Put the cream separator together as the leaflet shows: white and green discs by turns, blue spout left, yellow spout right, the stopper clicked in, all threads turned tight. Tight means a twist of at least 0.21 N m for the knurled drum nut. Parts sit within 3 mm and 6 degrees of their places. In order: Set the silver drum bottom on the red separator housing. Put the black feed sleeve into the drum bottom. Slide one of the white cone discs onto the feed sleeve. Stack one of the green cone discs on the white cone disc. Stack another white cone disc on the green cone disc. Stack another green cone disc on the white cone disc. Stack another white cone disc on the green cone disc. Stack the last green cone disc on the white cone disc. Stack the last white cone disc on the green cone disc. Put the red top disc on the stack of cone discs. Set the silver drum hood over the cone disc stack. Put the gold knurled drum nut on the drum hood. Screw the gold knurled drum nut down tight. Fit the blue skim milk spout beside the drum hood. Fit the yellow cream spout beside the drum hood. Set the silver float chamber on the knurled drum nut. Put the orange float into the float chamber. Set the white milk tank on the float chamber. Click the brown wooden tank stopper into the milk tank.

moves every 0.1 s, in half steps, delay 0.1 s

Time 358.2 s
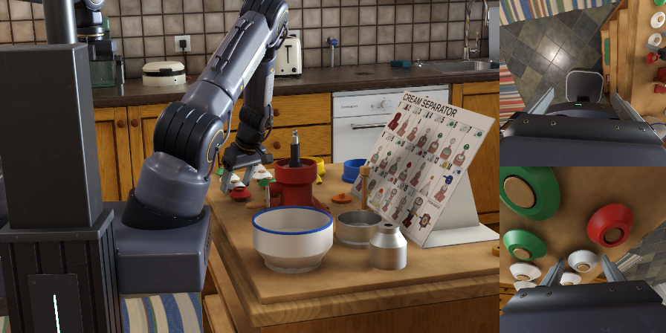C514 R484626682472591531426500432067e507510616 L405554642500600500600500500110e354482584

hold
R498498498
hold
R498498498500500500493
R498498500500500500504
hold
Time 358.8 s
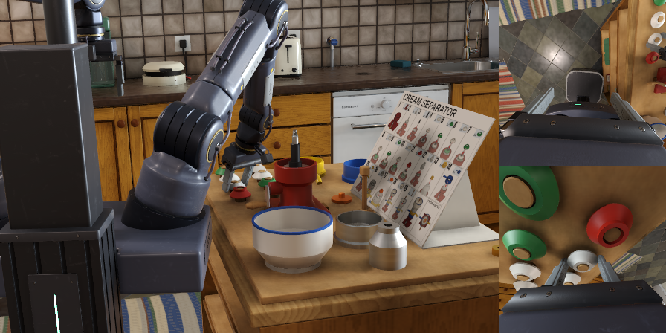C514 R484626682472591531426500432057e506510617 L405554642500600500600500500110e354482584

hold
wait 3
R500472498
R503442494
R512410481
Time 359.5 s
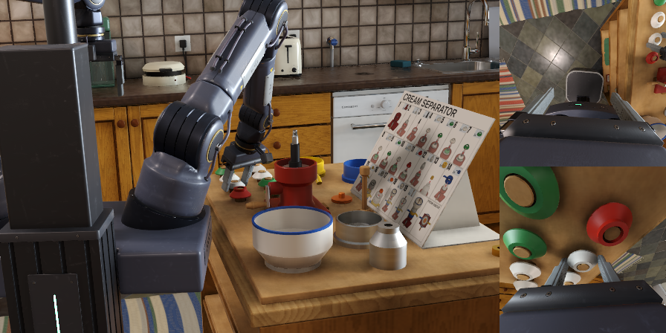C514 R484622682472591531426500432057e505506613 L405554642500600500600500500110e354482584

R526396465e498442421
R541396449
R552404434
R562410425
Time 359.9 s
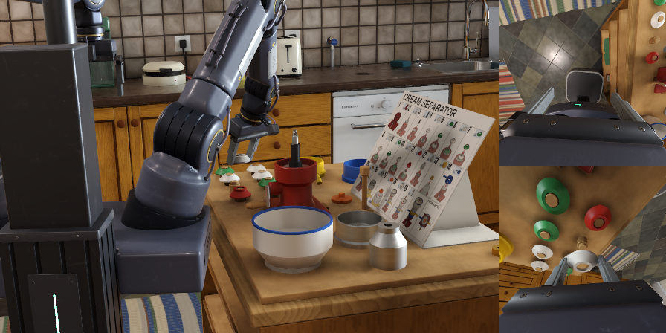C514 R492600673472591531426500432057e505493594 L405554642500600500600500500110e354482584

R566420421
R569426418
R571428412
R574436410
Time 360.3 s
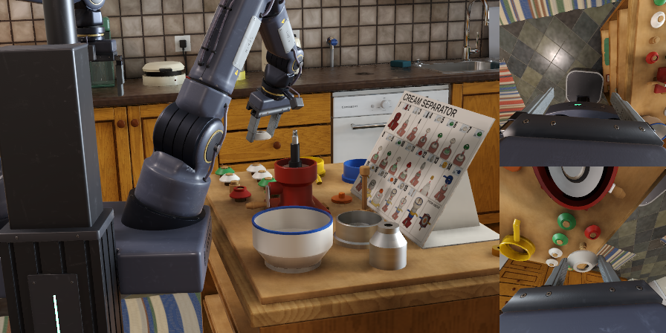C514 R505585659472591531426500432057e503487578 L405554642500600500600500500110e354482584

R571448412
R564474423
R550496438
R528506465
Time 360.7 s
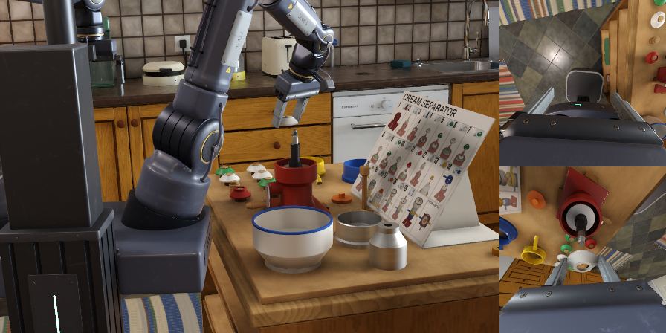C514 R521575639472591531426500432057e498484565 L405554642500600500600500500110e354482584

hold
hold
hold
R496516498
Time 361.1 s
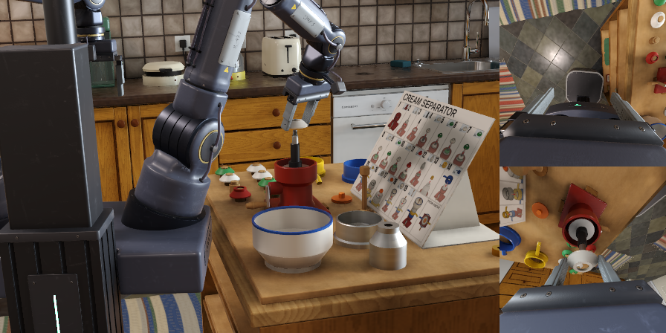C514 R524575637472591531427500432057e498484565 L405554642500600500600500500110e354482584

R496536498
R498554498
R498566498
R498574498
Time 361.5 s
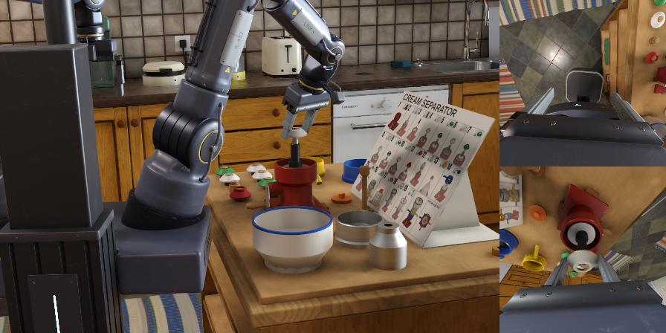C514 R524582637471591531427500432057e500485568 L405554642500600500600500500110e354482584

R498568498500500500500
R498550498
R498534498
R498516498
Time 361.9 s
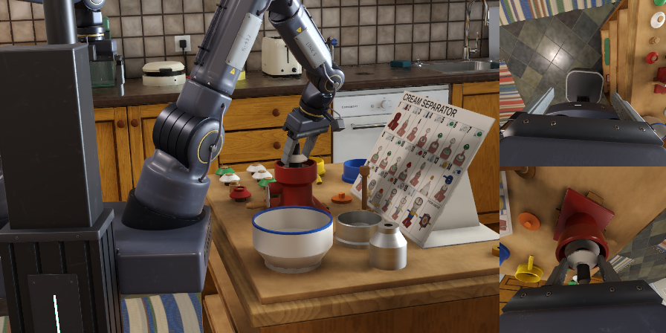C514 R523598637471591531427500432057e506489577 L405554642500600500600500500110e354482584

hold
hold
R498500498500500500510
R498500498500500500508
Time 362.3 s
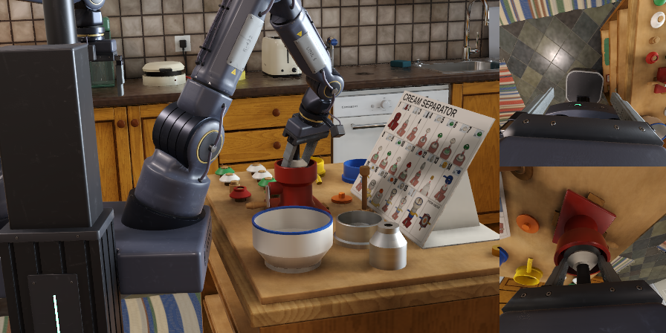C514 R523599637471591531427500432057e506489577 L405554642500600500600500500110e354482584

hold
hold
R500494498
R500476498
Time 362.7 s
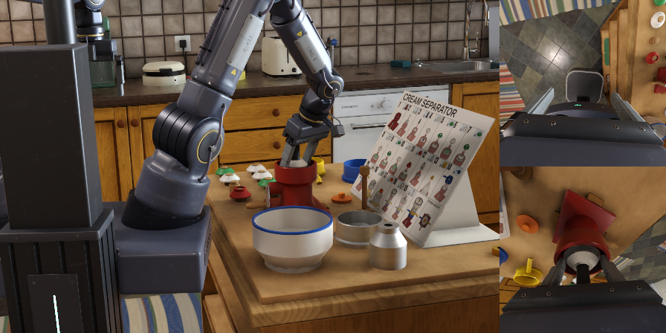C514 R523599637471591531427500432067e506489577 L405554642500600500600500500110e354482584

R497456506498500498500
R486450529495500495500
R475458555489500491503
R470476579484500486504
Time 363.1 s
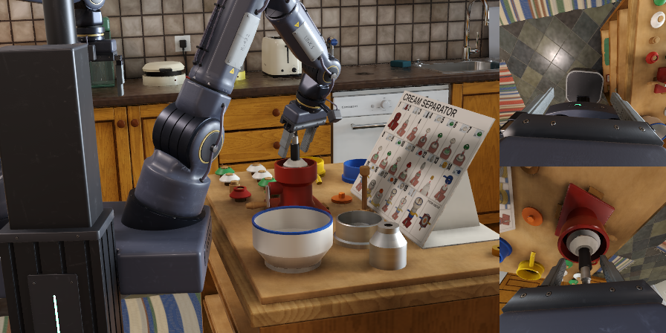C514 R521590643475593527427500432065e503487575 L405554642500600500600500500110e354482584

R467500589480500481500
R470536579478500479500
R474568565477500477500
R482590550478500479500
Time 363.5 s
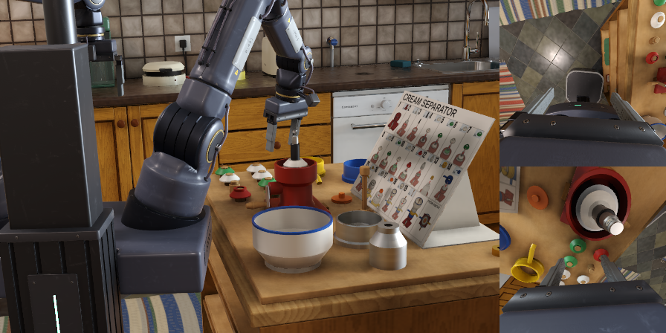C514 R515595658487598513427500432069e503490587 L405554642500600500600500500110e354482584

R485594538482500482500
R491580525488500486500e494546580
R492560517493500491500
R497532506
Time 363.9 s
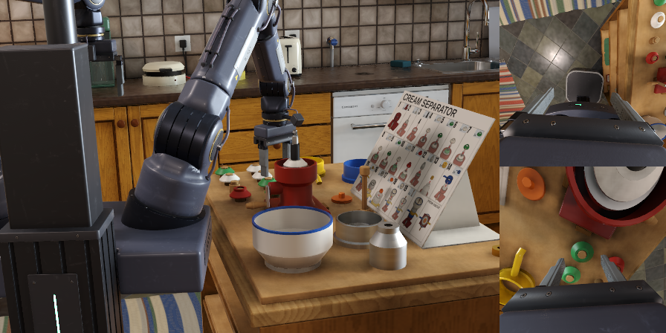C514 R512614666499600501427500432069e501500609 L405554642500600500600500500110e354482584

R500508500
R500498498
hold
R498504498
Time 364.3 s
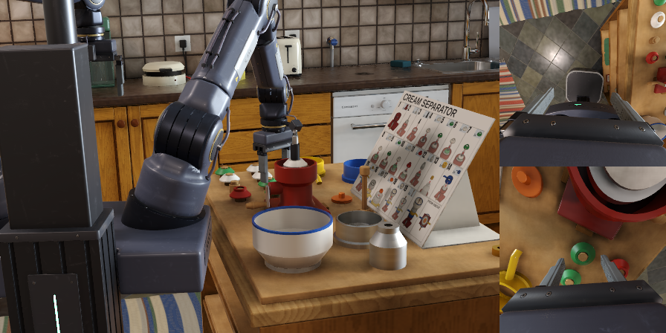C514 R512616667500600500427500432069e501502612 L405554642500600500600500500110e354482584

R498526498
R498546498
R498544498
R498528498500500500500
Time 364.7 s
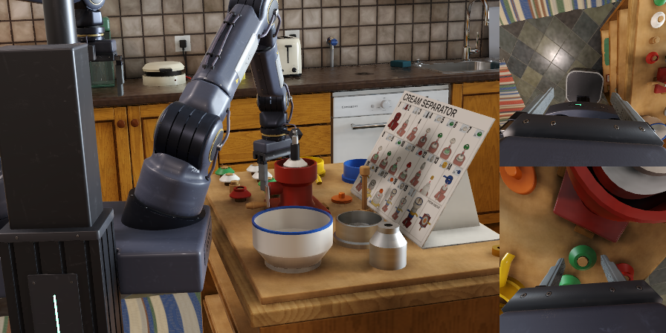C514 R512624667500600500427500432069e501506616 L405554642500600500600500500110e354482584

R498512498
hold
hold
R498498500500500500483
hold
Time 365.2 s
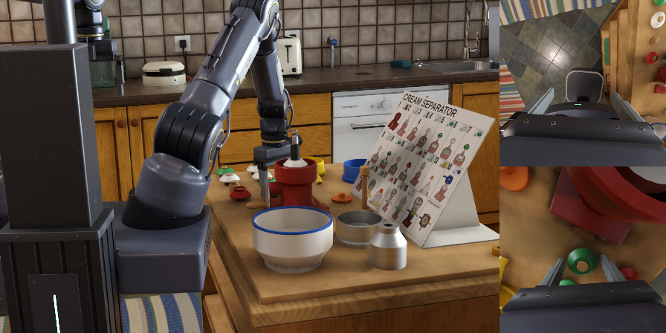C514 R512626667500600500427500432069e502507617 L405554642500600500600500500110e354482584

hold
hold
hold
hold
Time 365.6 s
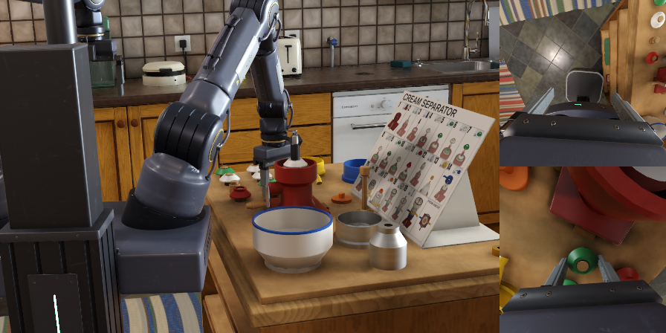C514 R512626667500600500427500432057e502507617 L405554642500600500600500500110e354482584

hold
R500498498500500500493
R500498498500500500504
hold
R498498498
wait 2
R498494498
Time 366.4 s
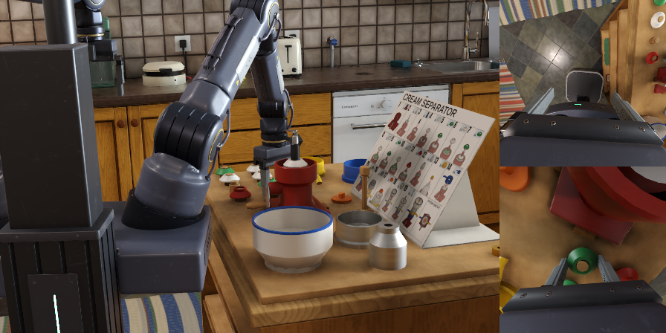C514 R512626667500600500427500432057e502507617 L405554642500600500600500500110e354482584

R498470498
R500442498
R503410488
R507388477
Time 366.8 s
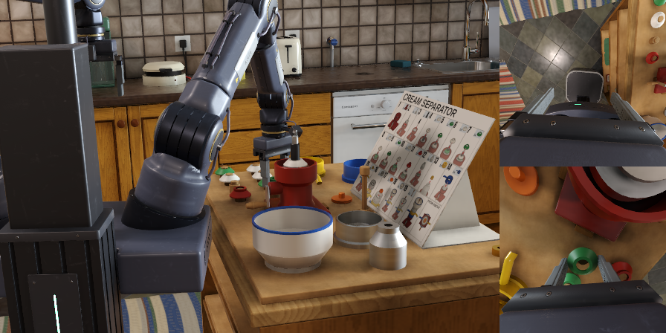C514 R513615666500600500427500432057e500501611 L405554642500600500600500500110e354482584

R508374469
R511372463
R516376454
R521384440
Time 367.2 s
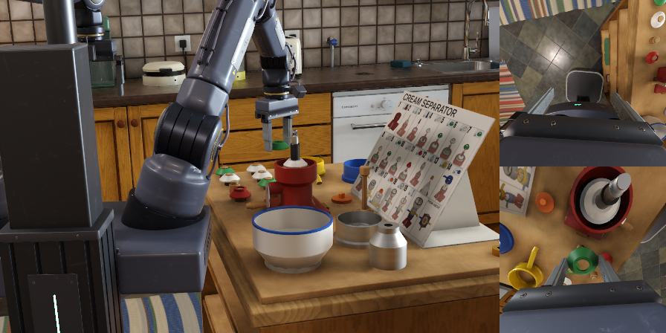C514 R515588659500600500427500432057e499490593 L405554642500600500600500500110e354482584

R528402419
R532430405
R531474411
R525510430
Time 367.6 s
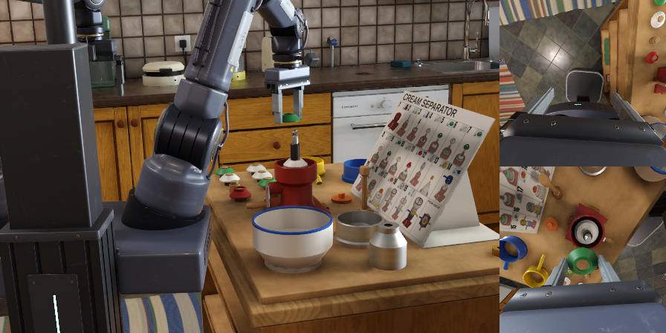C514 R521573643500600501427500432057e498485576 L405554642500600500600500500110e354482584

R513516461
hold
R498500498
hold
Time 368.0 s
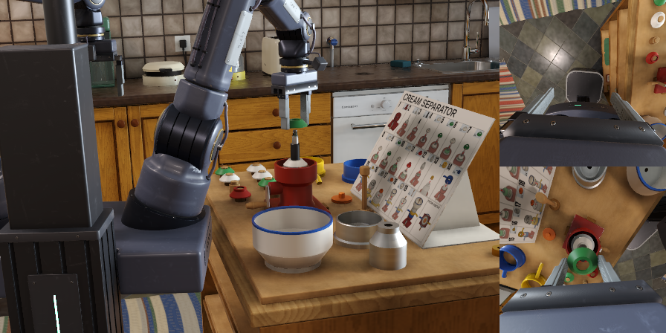C514 R524575636500600500427500432057e498484570 L405554642500600500600500500110e354482585

R498502498
R498514498
R496532500
R496552500
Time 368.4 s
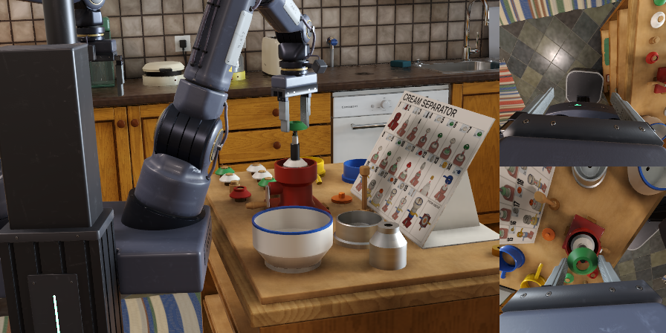C514 R524579636500600500427500432057e498484572 L405554642500600500600500500110e354482584

R498564498
R500568498
R498564498
R498550498
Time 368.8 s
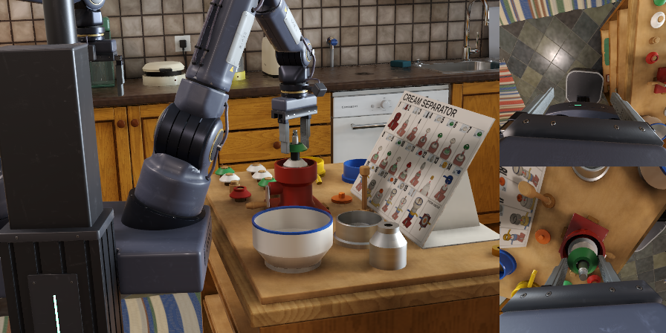C514 R524594636500600500427499432057e500486580 L405554642500600500600500500110e354482584

R498532498
R498514498
hold
hold
